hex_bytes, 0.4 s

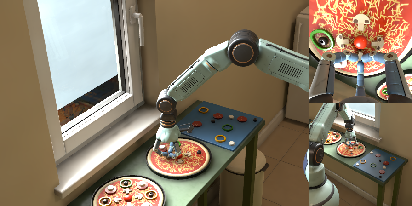R 4 1072 1437, -1 100 0, -34 0 -94, 9, tips 0 -14 131, 10 6 130, -10 6 130. Base. Camera 1097, -3 50 87, 100 5 0

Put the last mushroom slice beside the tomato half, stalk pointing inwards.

802802807800800800FFF8008418047D37EC8058337E97FF800800800
